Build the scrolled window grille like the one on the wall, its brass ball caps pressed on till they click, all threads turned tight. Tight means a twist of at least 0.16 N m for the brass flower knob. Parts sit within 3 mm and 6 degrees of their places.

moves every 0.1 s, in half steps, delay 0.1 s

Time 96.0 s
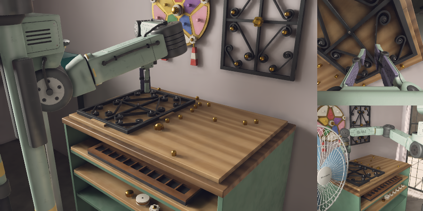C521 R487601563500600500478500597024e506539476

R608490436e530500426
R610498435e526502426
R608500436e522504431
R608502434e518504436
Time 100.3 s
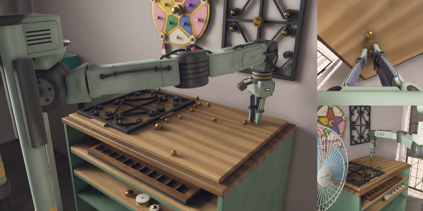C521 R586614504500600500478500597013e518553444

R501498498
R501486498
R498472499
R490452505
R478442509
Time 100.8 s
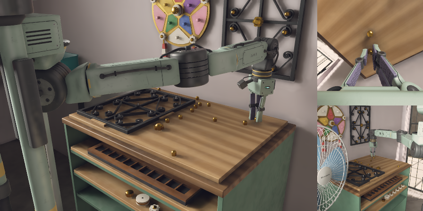C521 R586612503500600500478500597013e518551444

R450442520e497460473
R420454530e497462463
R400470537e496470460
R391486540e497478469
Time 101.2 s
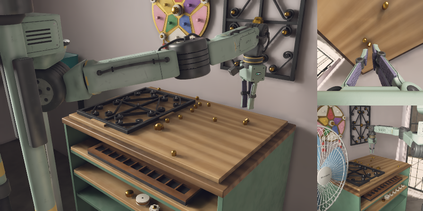C521 R576600507501600500478500597009e517544438

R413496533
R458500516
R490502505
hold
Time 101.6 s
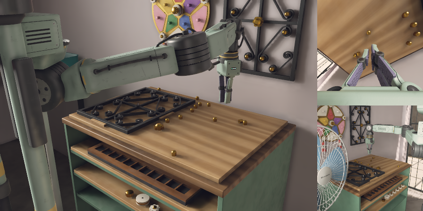C521 R559598513501600500477500597006e517541433

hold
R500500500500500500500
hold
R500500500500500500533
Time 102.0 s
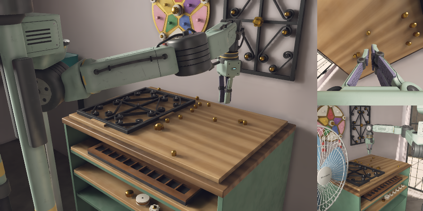C521 R559599513500600500478500597006e517541434

hold
hold
hold
hold
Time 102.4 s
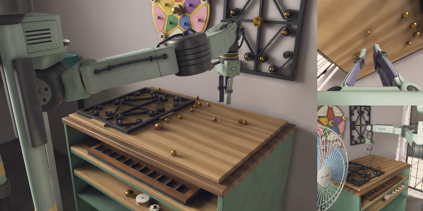C521 R559599513500600500478500597022e517541434

hold
hold
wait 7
R500500500500500500540
R500500500500500500540
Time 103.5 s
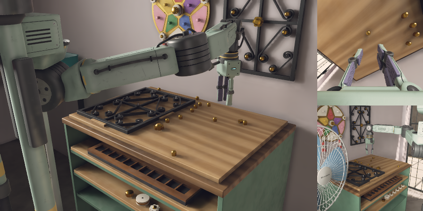C521 R559599513500600500478500597039e517541434

R500500500500500500540
R500500500500500500540
R500500500500500500540
R500500500500500500537
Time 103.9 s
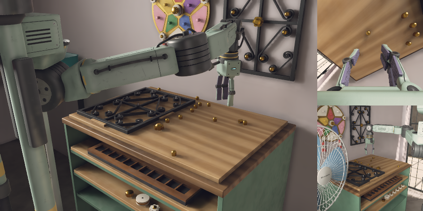C521 R559599513500600500478500597063e517541434

hold
hold
hold
hold
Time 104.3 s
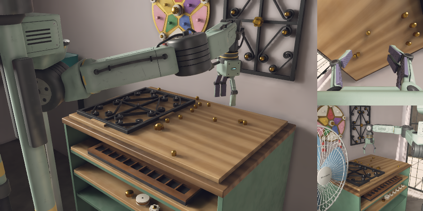C521 R559599513500600500478500597096e517541434

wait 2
R507500494500508500460
R513500488500520500460
R522500482500534500460
R525502479500546500460
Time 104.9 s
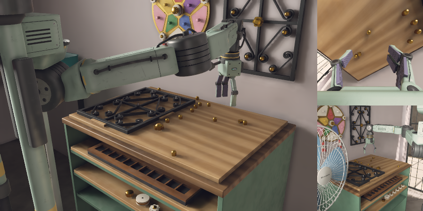C521 R560599512500600500484500599088e517541433

R528502476500560500460e498494493
R528504476500570500460e496490492
R528502476500576500461
R529504475500578500500
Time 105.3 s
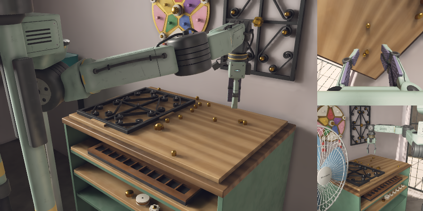C521 R566599508500600500525500597054e517540432

R531506475500576500500
R528510476500574500500e500500496
R522514481500564500500e499498497
R519516484501554498500
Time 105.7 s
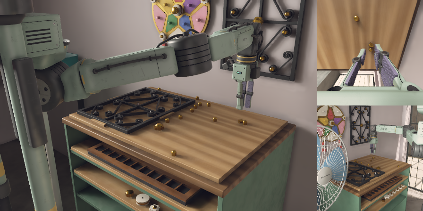C521 R572601503499600500572500569024e517541431

R515518489500542500500
R509520493500530500500
R503522497500518500500
R501520498500508500500
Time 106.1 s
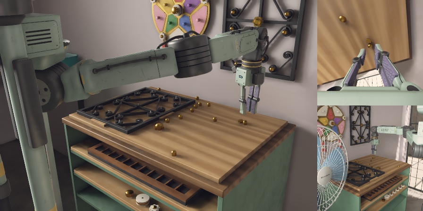C521 R575604500500600500590500543024e517542431

R500514500
R500508500
R500504500
hold
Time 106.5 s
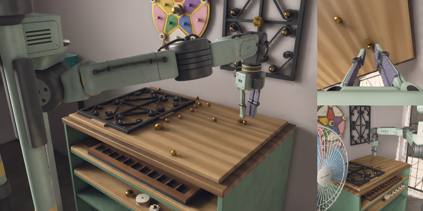C521 R575607500500600500592500539024e517544431

R500502500
hold
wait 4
R500502500
hold
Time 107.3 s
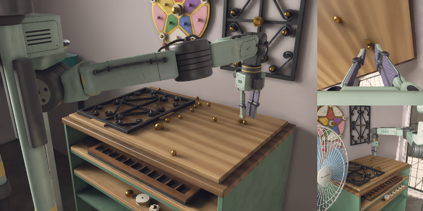C521 R575608500500600500592500539024e517544431

hold
hold
R498514499
R498530499
R498534499
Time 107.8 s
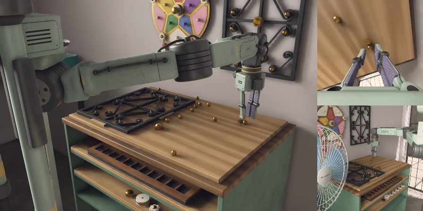C521 R575609500500600500592500539024e517545430

R499524502
R500514500
hold
hold
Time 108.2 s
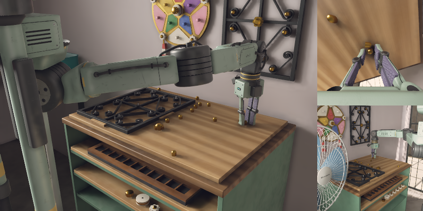C521 R575614500500600500592500539024e518548430

hold
R500498500500500500484
Re498492499
hold
hold
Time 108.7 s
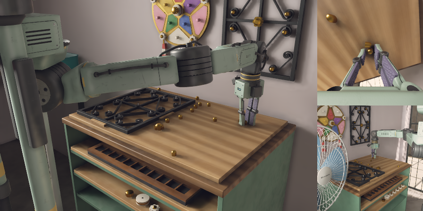C521 R575614500500600500592500539020e518547430

hold
hold
hold
hold
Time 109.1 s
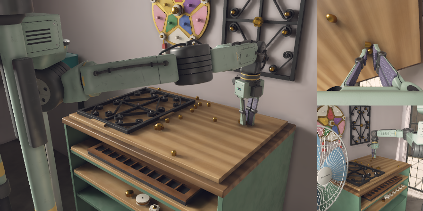C521 R575614500500600500592500539014e518547430

R500500500
R500488500
R497472501
R490450505500496500500
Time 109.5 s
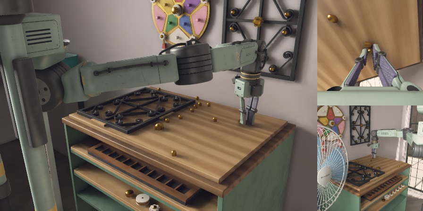C521 R575613500500600500592500539014e518546430

R477440511500492500500
R448442525500488500500e492460493
R419456538498482499500e491462490
R398472549500478500500e494472493
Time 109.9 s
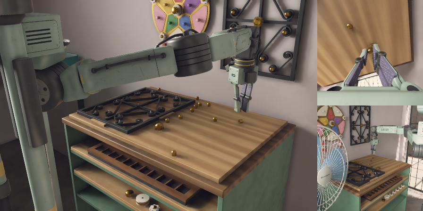C521 R567602503500600500589500545014e516541429

R390488553499474502500e494480498
R386498553499472502500e497486507
R388498554499470502500e497488514
R385500555501470503500e499492521
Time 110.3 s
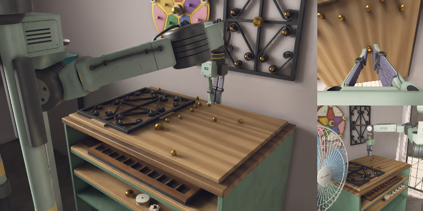C521 R545599514501600500579500561014e515535428

R385502555501470503500e499494530
R385500555500470500500e499494536
R388500554500472500500e498494544
R393502552499476502500e498496551
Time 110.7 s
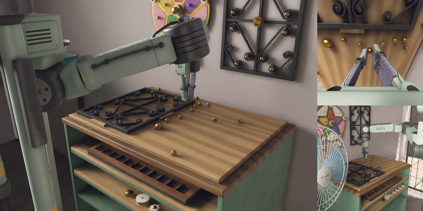C521 R521599525501600500564499577014e515533434

R403506547499480502500e499502549
R426518536502486501500e499504538
R445530526502490501500
R469534514
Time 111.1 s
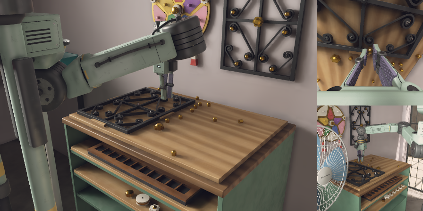C521 R503601534501600500553500585014e514533444

R490530505499498502500
R500522500
R501514498
R500506500
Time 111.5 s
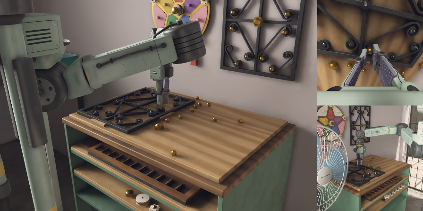C521 R500607535500600500552500586014e515536447

R500502500
hold
hold
R503502499
R504506500
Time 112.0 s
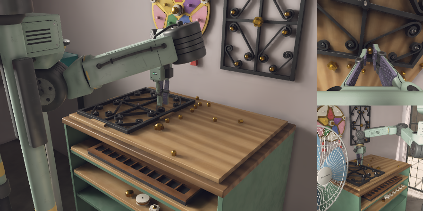C521 R500608535500600500552500585014e515537447

R504510500
R503512499
R500512500
R500510500
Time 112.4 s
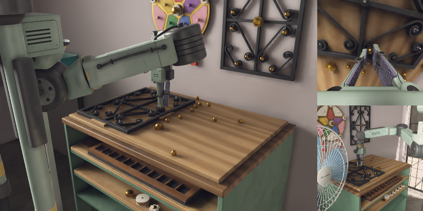C521 R501610535500600500552500585014e515538446

R500508500
hold
hold
R500500500
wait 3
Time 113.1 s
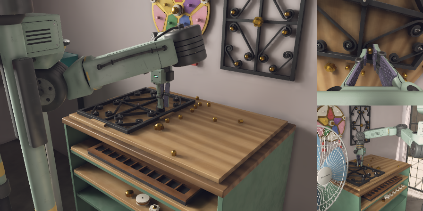C521 R501610535500600500552500585014e515538446

R500500500500500500510
hold
hold
hold
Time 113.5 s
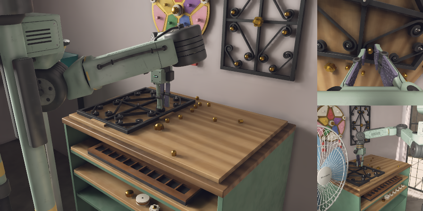C521 R501610535500600500552500585024e515538446

R500498500
R500490500
R502482501
R503480503
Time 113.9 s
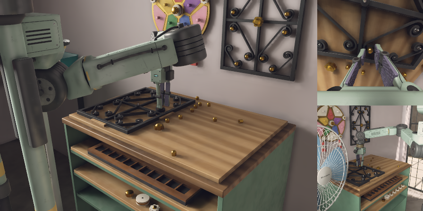C521 R501609535500600500552500585024e515538446

R504484508
R504492517
R507498522
R504510517
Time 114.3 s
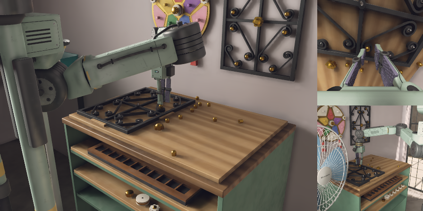C521 R502606537500600500552500585024e515537448

R503518510
R501524503
R502530501
hold
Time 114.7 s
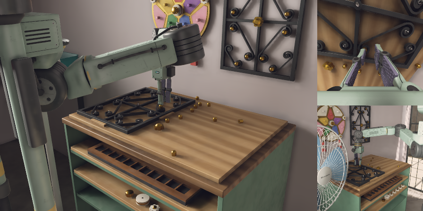C521 R502607539499600500552500586024e515538450

hold
R502514501e499496497
R504498501503498499500
R512476496503484497500
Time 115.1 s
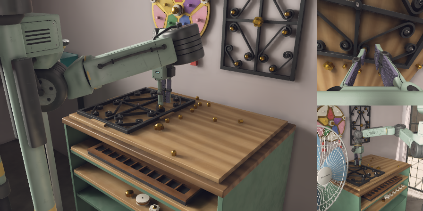C521 R502608539499600499552502586024e515538451

R523456489503466499500
R540456479501446498500
R555472474500432500500e505500470
R561488469500424500500e506508466
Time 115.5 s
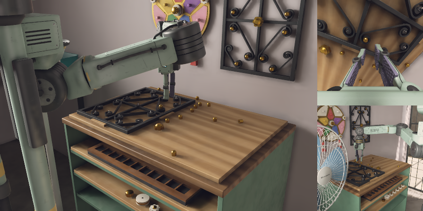C521 R508600536500600500525500597024e515537447

R558496471500422500500e507516471
R557500472500418500500e506518472
R554500475500418500500e505516476
R550500476500418500500e504516478
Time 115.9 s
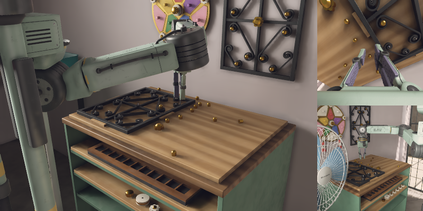C521 R521599530500600500469500595024e516539440

R548500475501418498500e504516478
R547500477501418498500e503516480
R547502477500416500500e503514486
R545502478498418499500e502510490
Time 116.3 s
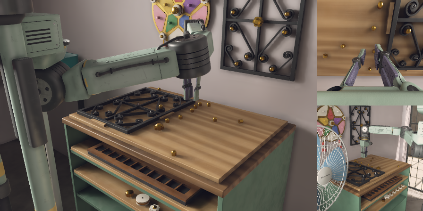C521 R531599525499600500421499561024e517543436

R545500476499420497500e501510485
R545500476501418498500e502512488
R546500479500418500500e500510487
R546500479500418500500e501508492
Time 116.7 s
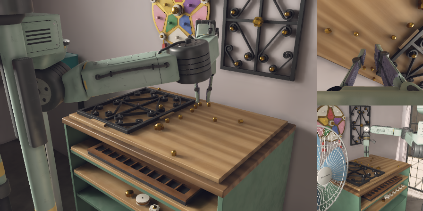C521 R540599520500600500400500506024e518545433

R547500477500418500500e501510492
R548500475500418500500e500508489
R548500475500418500500e500506494
R549500478501418498500e501504498
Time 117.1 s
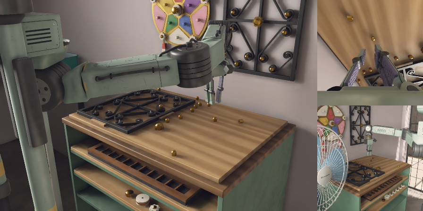C521 R550599515499600500413499450024e518547432

R552500477501418498500e501506498
R555502474501416498500e502508501
R556502472500420500500e501504503
R558504471498424499500e500504506
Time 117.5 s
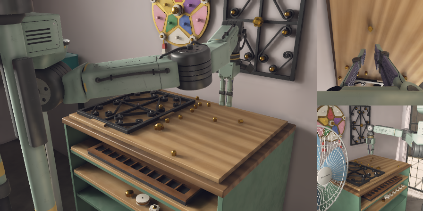C521 R561600510499600500456500410024e518549431

R557508472499428497500e500504506
R548522475501438498500
R537530482500454500500
R521534491500474500500
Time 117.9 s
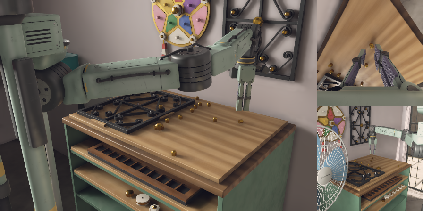C521 R572603505499600500502500400024e518550433

R507530498
R500520500501498498500
R498510499
hold
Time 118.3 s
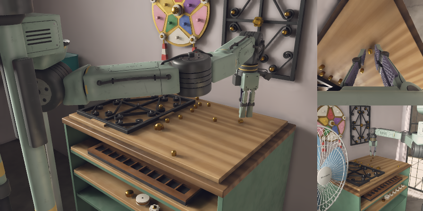C521 R574608504500600500510500401024e518554433

R500502500
hold
hold
R499508502500484500500
R497516501500472500500
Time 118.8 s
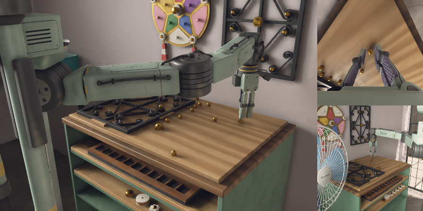C521 R574608504500600500511500401024e518554433

R497524501500476500500
R500526500500488500500e501506498
R500522500
R500516500
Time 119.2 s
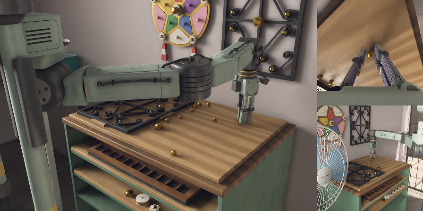C521 R573613504500600500525500403024e519556433

hold
hold
hold
R500500500500500500484
hold
